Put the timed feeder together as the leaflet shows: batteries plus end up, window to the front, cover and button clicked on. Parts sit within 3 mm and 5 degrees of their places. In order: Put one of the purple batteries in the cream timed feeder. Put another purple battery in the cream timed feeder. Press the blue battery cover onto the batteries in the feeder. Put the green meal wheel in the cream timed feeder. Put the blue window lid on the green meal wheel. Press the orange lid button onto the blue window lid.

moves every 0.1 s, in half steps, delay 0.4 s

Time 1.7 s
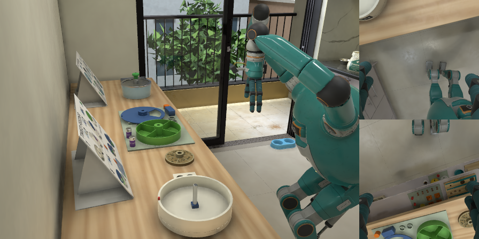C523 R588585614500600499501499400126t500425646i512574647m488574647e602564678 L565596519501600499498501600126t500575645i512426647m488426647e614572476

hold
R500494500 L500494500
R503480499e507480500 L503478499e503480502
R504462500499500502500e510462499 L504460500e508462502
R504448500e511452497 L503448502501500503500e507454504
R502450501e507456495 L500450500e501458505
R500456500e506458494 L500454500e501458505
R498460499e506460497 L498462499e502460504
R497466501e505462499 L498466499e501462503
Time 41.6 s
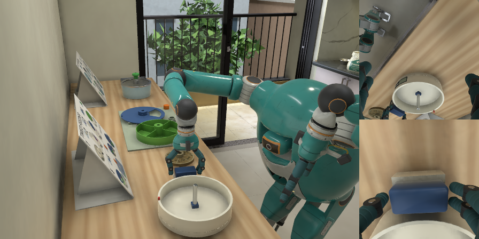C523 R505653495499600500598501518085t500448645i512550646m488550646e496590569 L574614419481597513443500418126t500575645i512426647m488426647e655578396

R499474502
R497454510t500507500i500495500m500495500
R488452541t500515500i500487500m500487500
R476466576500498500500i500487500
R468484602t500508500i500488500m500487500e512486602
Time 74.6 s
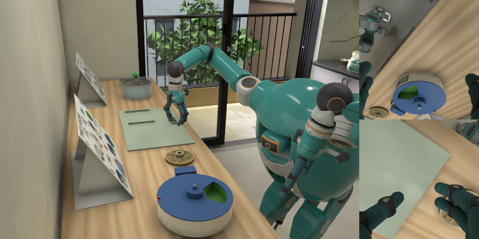C523 R494641583500600499576499435043t500470645i512530647m488530646e538577642 L574614421481597513443500418126t500575645i512426647m488426647e655578399

R482506622502510501500
R483506620500510500500e526502506
R483506620500510500500
R481508621502510501500
R481508621503510499500
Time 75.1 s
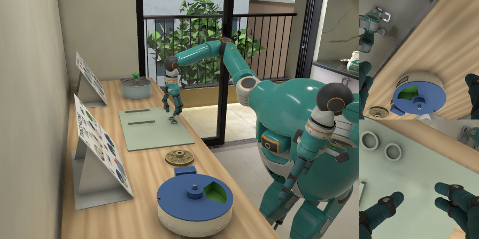C523 R490643616500600499569500427043t500470645i512530647m488530646e556571647 L574614421481597513443500418126t500575645i512426647m488426647e655578399

R482506619503510499500
R483506620502510501500
R483508620502508501500
R481508621502508501500
R483506608502508501500
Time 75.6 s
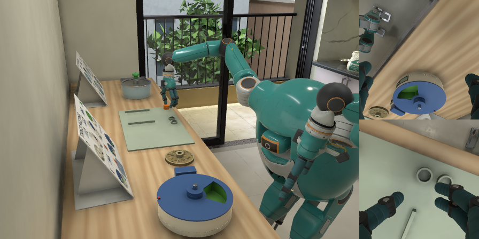C523 R485645649501600499562499421043t500470645i512530647m488530646e559572647 L574614421481597513443500418126t500575645i512426647m488426647e655578399

R487504585
R491504555502502501500
R495502525
hold
hold
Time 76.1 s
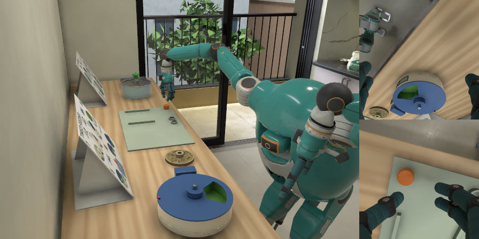C523 R481646680500600499555499417043t500470645i512530647m488530646e548577647 L574614421481597513443500418126t500575645i512426647m488426647e655578399

R500508500
R498518499
R498532499
R500540500
R500544500
